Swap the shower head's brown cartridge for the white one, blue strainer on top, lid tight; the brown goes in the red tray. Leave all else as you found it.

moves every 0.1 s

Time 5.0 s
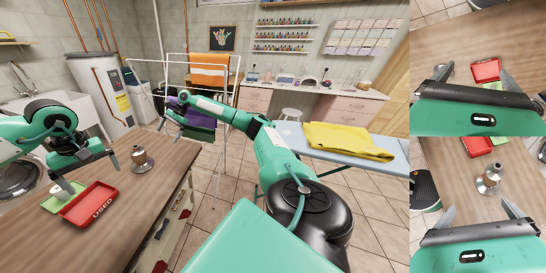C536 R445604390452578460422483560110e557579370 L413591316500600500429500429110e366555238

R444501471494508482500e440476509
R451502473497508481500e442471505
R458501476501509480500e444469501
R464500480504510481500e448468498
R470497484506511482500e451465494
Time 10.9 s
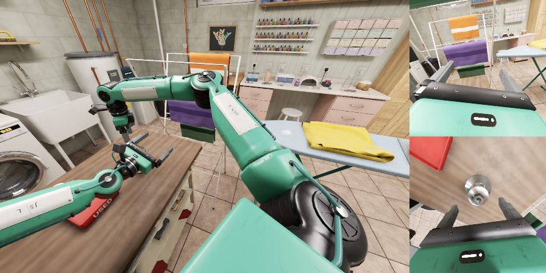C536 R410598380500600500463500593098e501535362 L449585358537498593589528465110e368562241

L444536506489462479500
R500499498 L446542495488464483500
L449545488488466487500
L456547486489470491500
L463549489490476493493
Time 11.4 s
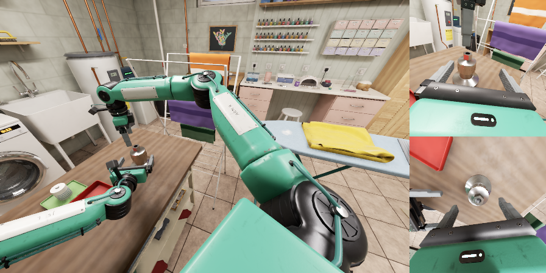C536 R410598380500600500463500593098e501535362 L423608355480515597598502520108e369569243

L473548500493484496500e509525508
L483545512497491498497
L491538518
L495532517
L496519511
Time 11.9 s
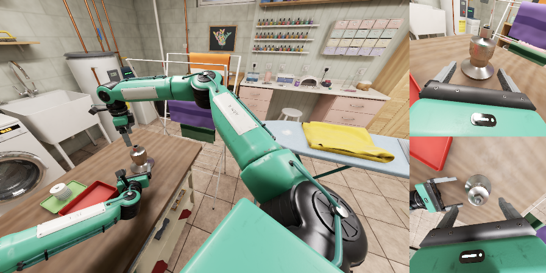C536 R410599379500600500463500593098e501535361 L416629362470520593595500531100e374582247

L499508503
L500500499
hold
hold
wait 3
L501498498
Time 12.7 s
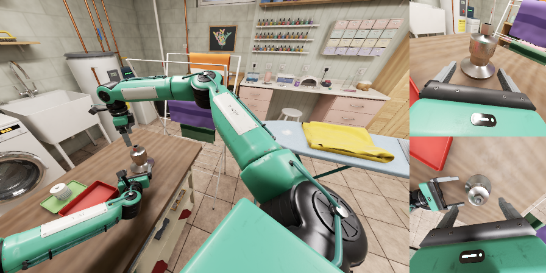C536 R410599380500600500463500593098e501535362 L415630362470520593595500531100e375584247

L501497498
hold
hold
hold
R502504499500505500500 L498501509
R504509500500510500500 L496503519
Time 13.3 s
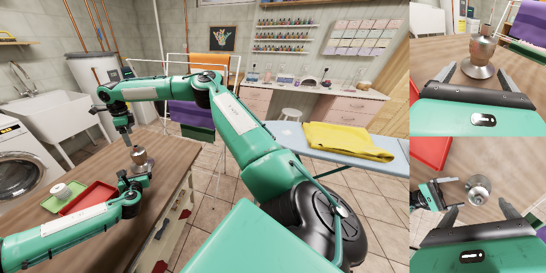C536 R410599380500600500465500594098e501535362 L415630364470520593595500531100e375584248

R505513501500513500500 L495505526
R505514502500513500500 L495505529499500500492
R505516501500512500500 L494504527
R504519500500510500497 L494502523500500500492e514501514
R502522499500506500500 L494501520e512502511
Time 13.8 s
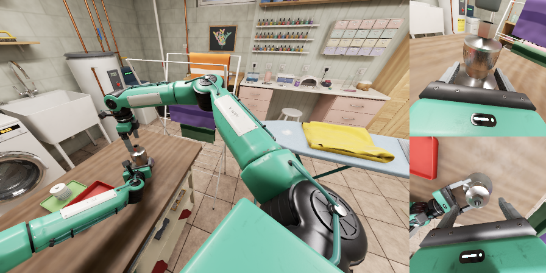C536 R413608381500600500486500599096e503539363 L412632378470521593595500531084e382585255

R501523498500503500500 L494500517e511501510
R500524498 L496500510
R500523498500500500497e494512500 L498499503500500500464
R500521498e494510499 L500499499
R500516499
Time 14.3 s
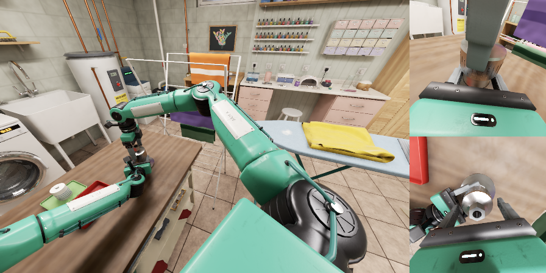C536 R413620380500600499489501599092e502544364 L410633383470521593595500531061e385585257

R500510499
hold
hold
hold
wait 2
R501498498
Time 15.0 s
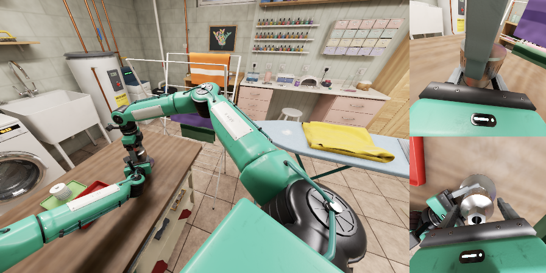C536 R413623381500600499489501599092e501545364 L410633383470521593595500531061e385585257

R501498497501500500468
hold
R501499498
hold
R501499498500496500500
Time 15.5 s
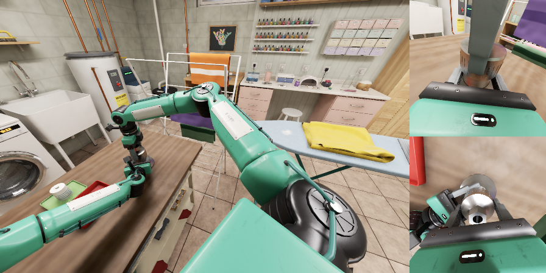C536 R413623380500600500488500599073e502545364 L410633383470521593595500531061e385585257

R501499498500477500500
R501499499500456501500e499507501
R501499499500443501500
R500499499500441501500
R500499499500441501500e498508501
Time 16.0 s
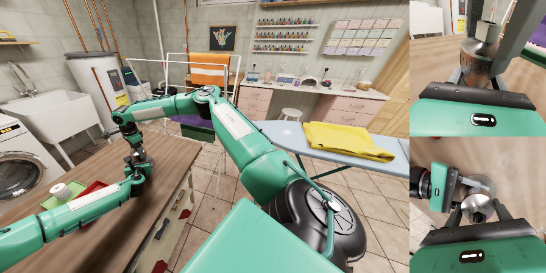C536 R413623380500600500419500558073e503547365 L410633383470521593595500531061e385585257

R500499499499442501500
R500499499500442501500
R500499499500442501500e500509501
R500499499500442501500
R500499499499442501500e499507500
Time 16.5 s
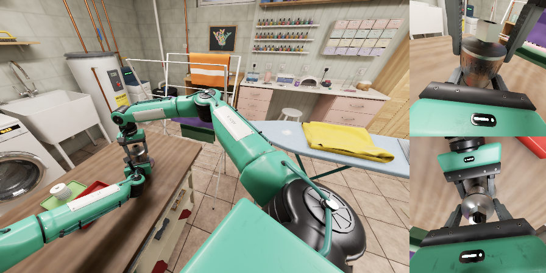C536 R413623380501600501409501459073e503550366 L410633383470521593595500531061e385585257

R500499499499442501500
R500499499499442501500e499506500
R500499499499442501500
R500499499499442501500e499506500
R500499498499442501500
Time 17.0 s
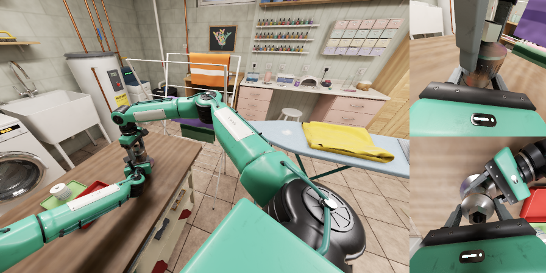C536 R413623380501600501490501401073e504552366 L410633383470521593595500531061e385585257

R500499498499442501500e498506500
R500499498499441501500
R500499498498441501500e497507500
R500499498498442500500
R500499498499442500500e496505499
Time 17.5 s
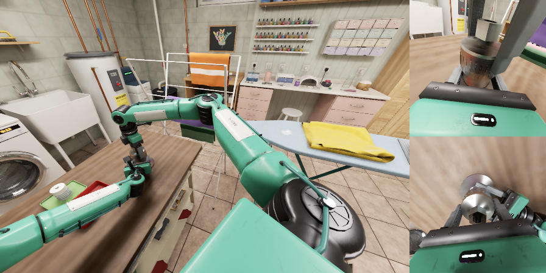C536 R413622380500600501581501442073e504554367 L410633383470521593595500531061e385585257

R500499498499442500500
R500499498499442500500e496505499
R500499498500442500500
R500499498500442500500e496505499
R501499498500442500500
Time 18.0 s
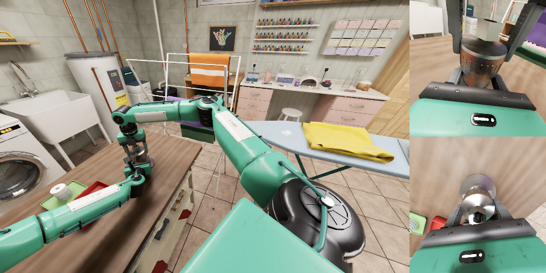C536 R413623380500600500591500541073e505557367 L410633383470521593595500531061e385585257

R501499498500442500500e497504499
R501499498500442500500
R501499499500445501500e498501499
R501499499500465501500
R500499499500486500500
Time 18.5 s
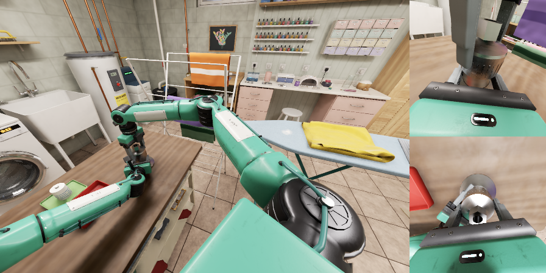C536 R413622380500600500531500595073e505556367 L410632383470521593595500531061e385585257

hold
hold
R501499499500501500510
hold
hold
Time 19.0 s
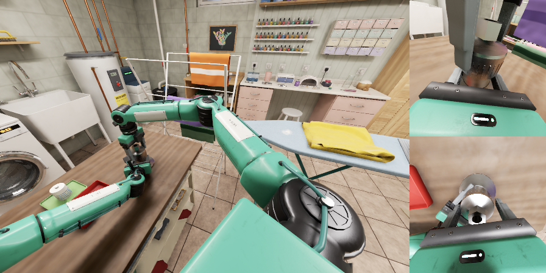C536 R413622380500600500531500595083e504556367 L410632383470521593595500531061e385585257

hold
R500498498500504500500
R500498498500523500500
R500498498500544500500
R500499499500555500500e497500499
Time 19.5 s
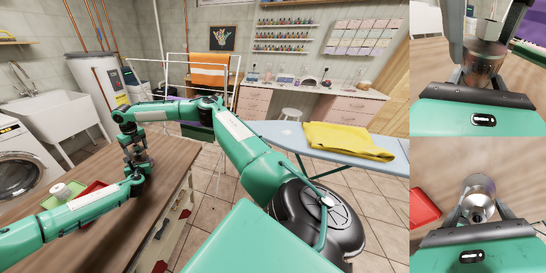C536 R413622380500600500567500574083e505557367 L410632383470521593595500531061e385585257

R500499499500557500500
R500499499500558499500e496498498
R500499498500558499500
R500498498500558499500e496497498
R500499498500558499500
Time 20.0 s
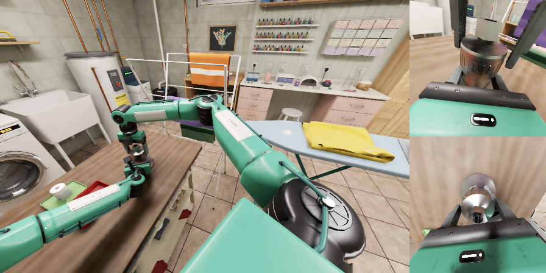C536 R413622380500600500598500480083e504555367 L410633383470521593595500531061e385585257

R500499499501558499500
R500499498500558499500e496498498
R500499498500558500500
R500498498500558500500
R501499499500558499500e496498498
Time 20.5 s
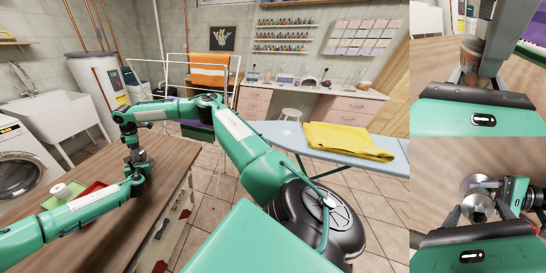C536 R413622380500600500532500405083e504554366 L410633383470521593595500531061e385585257

R501499499500558499500
R500498499500557499500
R500499498500557500500e496496498
R500499498500558500500
R500498498500558499500
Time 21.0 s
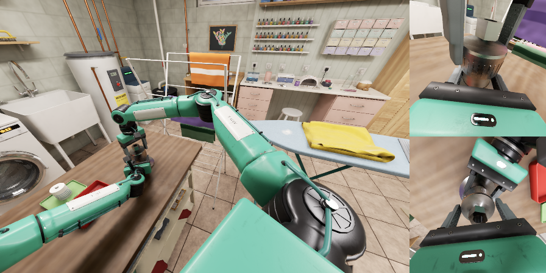C536 R413622380500600500434500425083e504551366 L410632383470521593595500531061e385585257

R500498499500558499500e495498498
R500499499500558499500
R500499498500558500500e496496498
R501500498500554500500
R501498499501535500500
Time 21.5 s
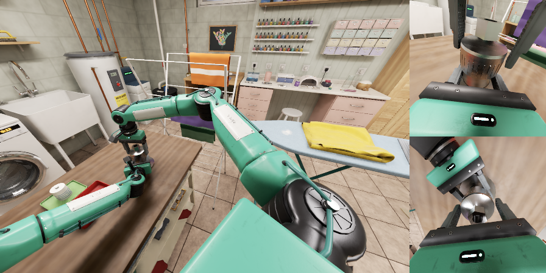C536 R413622380500600500401500514083e503549366 L410633383470521593595500531061e385585257

hold
R500499498500502500500
R500499498500500500477
hold
hold
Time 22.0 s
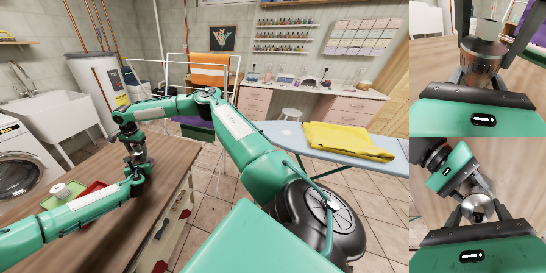C536 R413622380500600500402500519073e503549365 L410633383470521593595500531061e385585257

hold
R500498499500496500500
R500498499500477500500
R500498499500456500500e497504499
R500498499500444500500
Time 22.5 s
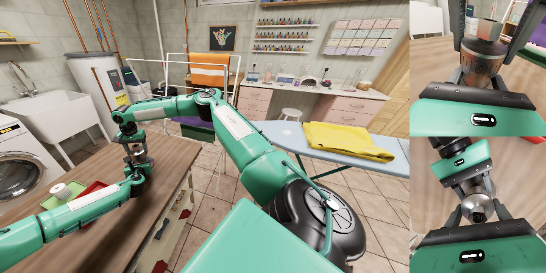C536 R413622380500600500403500477073e503550366 L410633383470521593595500531061e385585257

R500498499500442501500e497506500
R500498499500442501500
R500498499500442501500e499507500
R500498499500442501500
R500498498500442501500e498506500
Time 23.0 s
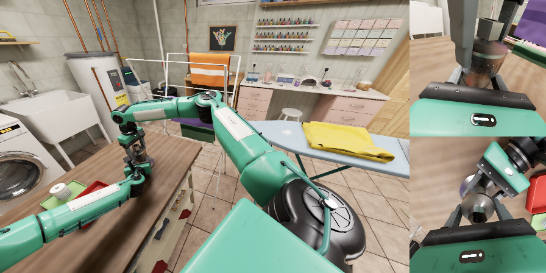C536 R413622380501600500471500404073e504552366 L410633383470521593595500531061e385585257

R500498498500442501500
R500498498499442501500e498503499
R500498499499442501500
R500498498499442501500
R500498498499442501500e497505500
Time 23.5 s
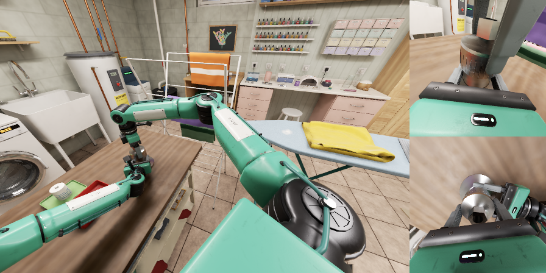C536 R413622380500600501568500427073e504553366 L410632383470521593595500531061e385584257

R500498498499442501500
R500498498499442501500
R500498498499442500500e497507499
R501498499499443500500
R501498499499442501500e498502499
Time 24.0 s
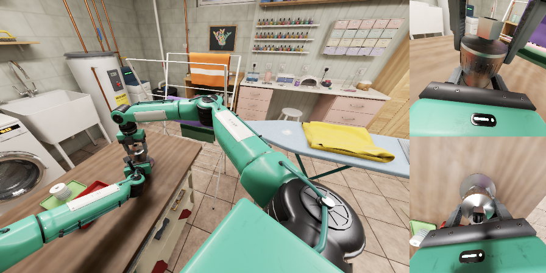C536 R413622380500600500598500521073e504556367 L410633383470521593595500531061e385585257

R501498499500442501500
R500498499500442501500
R500498499500442500500e497503499
R500498499500446501510
R500498498500465501500
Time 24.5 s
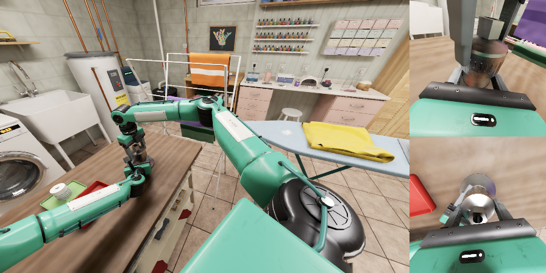C536 R413622380500600500535499594073e505557367 L410633383470521593595501531061e385585257

hold
hold
hold
hold
R501499499499504500500
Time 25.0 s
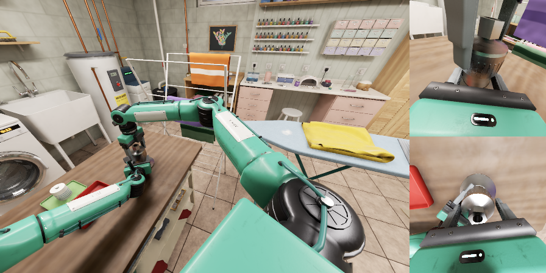C536 R413622380500600500531500595083e505557367 L410633383470521593595500531061e385585257

R501499499500523500500
R500499499500544500500e496500499
R500499498500555499500
R500499498500558499500e495498498
R500499498500558499500
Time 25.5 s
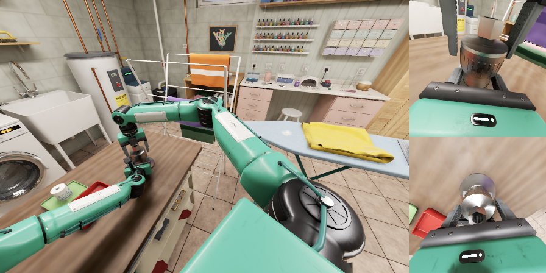C536 R413623380500600500591500541083e505557367 L410634383470521593595500531061e385586257

R500498499500558500500e496496498
R501499498500558500500
R500498498500558499500
R500497499500558499500e495497498
R500499499500558499500
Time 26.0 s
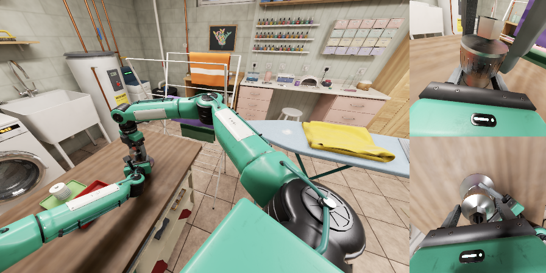C536 R413621380500600500581500442083e504554366 L410632383470521593595500531061e385585257

R500499498500557500500
R501499498500557499500e496500499
R501499499500558499500
R500499498500558499500e495495497
R500500498500558499500
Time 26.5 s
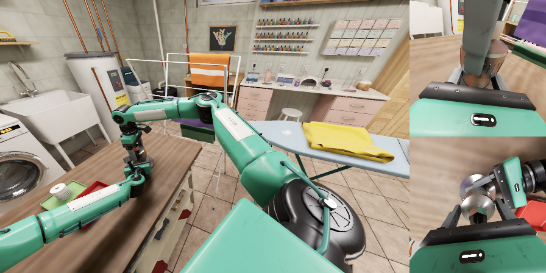C536 R413622380500600500491500400083e504552366 L410632383470521593595500531061e385584257

R499497499501558499500
R500498499500558500500e496498499
R501499498500558500500
R501498498500558500500e496497499
R500499498500558499500
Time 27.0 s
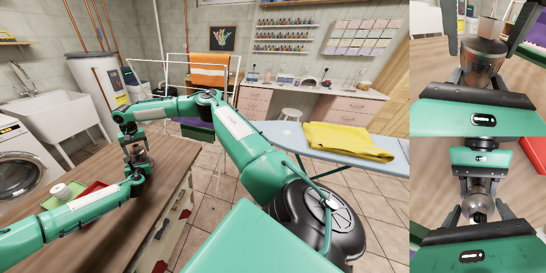C536 R413622380500600500409500458083e504551366 L410633383470521593595500531061e385585257

R500498499500558499500e494496497
R500499498500554499500
R500498499501534500500
R500499498500513500500
R501499499
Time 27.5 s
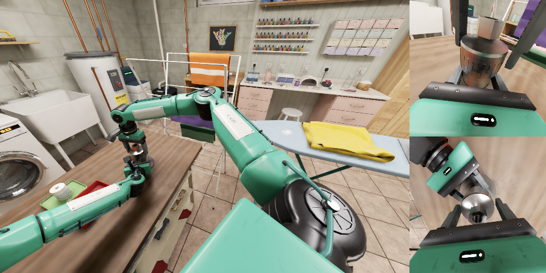C536 R413622380500600500402500518083e503548365 L410632383470521593595500531061e385585257

R501499499500500500477
hold
hold
hold
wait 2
R500498498500477501500e497501499
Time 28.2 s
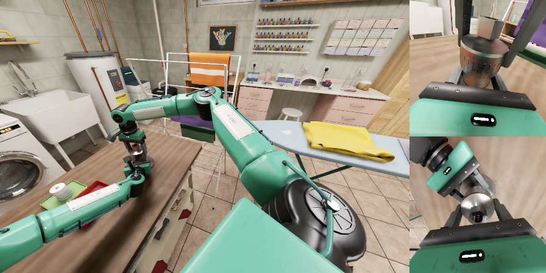C536 R413622380500600500402500518073e503549365 L410632383470521593595500531061e385585257

R500498498500454501500
R500498498500443501500
R500498498500442501500e499508501
R500498498500442501500
R500498498500442501500e499505500
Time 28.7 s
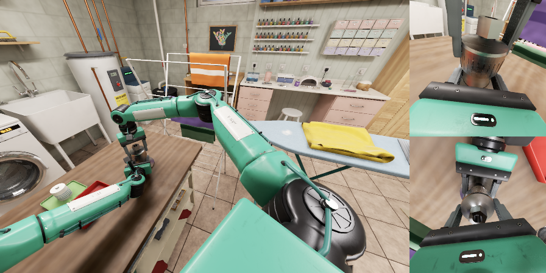C536 R413622380501600500427501431073e504551366 L410633383470521593595501531061e385585257

R500498498499442501500
R500498498499442501500e499507500
R501498498499442501500
R501498498499442501500e499505500
R501498499499442501500
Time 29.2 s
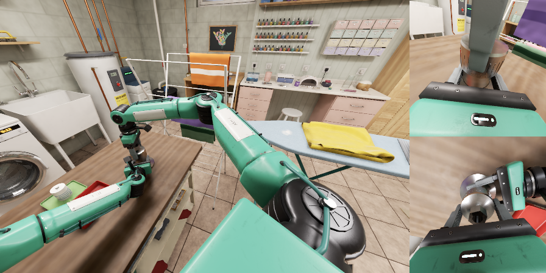C536 R413622380501600501523501403073e504553366 L410633383470521593595501531061e385585257

R500498499499442501500e498506500
R501498499499443500500
R501498499499443500500e497504499
R501498499499442500500
R501498499499442500500e496505499
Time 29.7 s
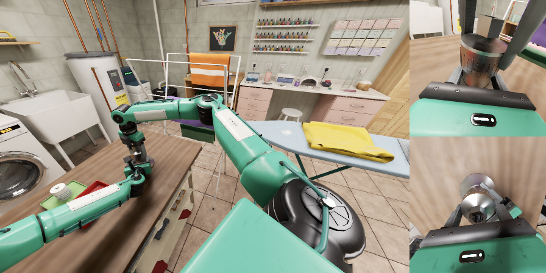C536 R413622380500600500595500470073e505555367 L410633383470521593595500531061e385585257

R501498499500442500500
R501498499500442500500e496504499
R500498499500442500500
R500498499500442500500e496501498
R500498499500442501500
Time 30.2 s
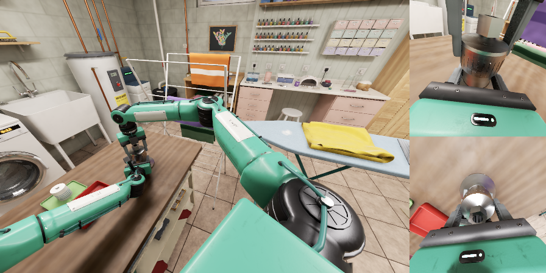C536 R413621380500600500574500568073e505556367 L410633383470521593595500531061e385585257

R500498499500446501510
R500498499500465501500
hold
hold
R500499498500504500500
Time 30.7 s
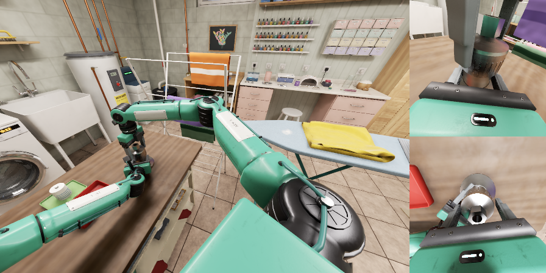C536 R413621380500600500531500595083e505557367 L410632383470521593595500531061e385584257

R500499498500523500500e496499499
R500499499500544499500
R500499499500556499500e496498498
R500500498500558500500
R500498498500558500500e497495498
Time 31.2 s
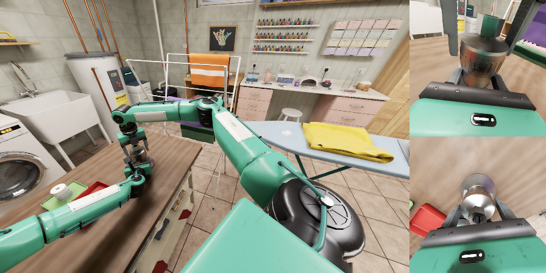C536 R413622380500600500586500550083e505557367 L410634383470521593595500531061e385585257

R501499498500558499500
R500498499500558499500
R500498499500558499500e496498498
R501499498500558499500
R500498498500558500500
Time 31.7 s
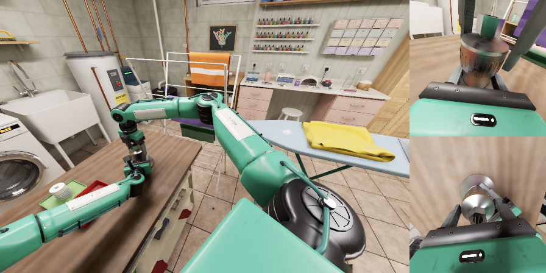C536 R413620380500600500587500450083e504553366 L410632383470521593595500531061e385584257

R500499498500557500500e496498499
R500499499500557499500
R500498498500558499500
R500499498500558499500e496499498
R501499499500558499500
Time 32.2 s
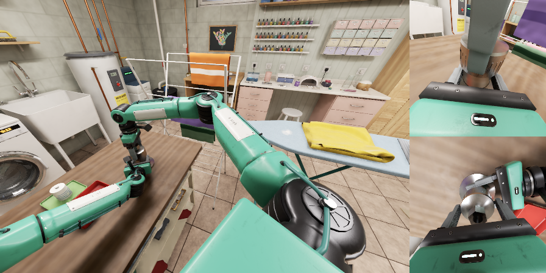C536 R413621380500600500501500400083e504552366 L410633383470521593595500531061e385585257

R500498499500558499500e495497498
R500499498500558499500
R500499498500558500500e496496498
R500500498500558500500
R500498499501558499500
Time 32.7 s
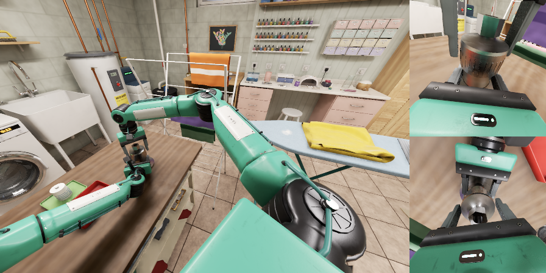C536 R413621380500600500414500449083e504550366 L410633383470521593595500531061e385585257

R500497498500558499500e495495497
R501498498500554500500
R501499499500534500500
R501499499500513500500
hold
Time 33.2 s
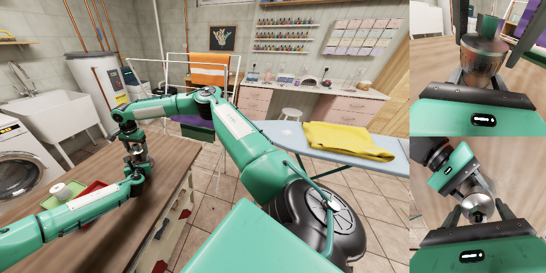C536 R413621380500600500402500518083e503548365 L410632383470521593595500531061e385585257

R500498498500500500477
hold
R500499499
hold
R500499499501496500500
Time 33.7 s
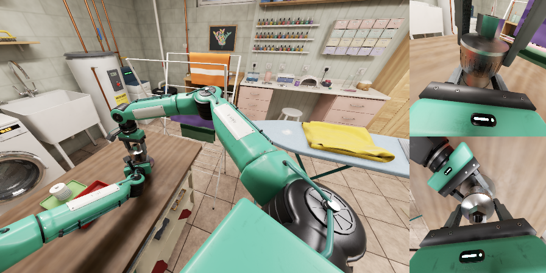C536 R413621380500600499402500518073e503548365 L410632383470521593595500531061e385585257

R500499499501477500500
R500499499500456500500e497504499
R500499499500445501500
R500499499500442501500
R500499499500442501500e498506500
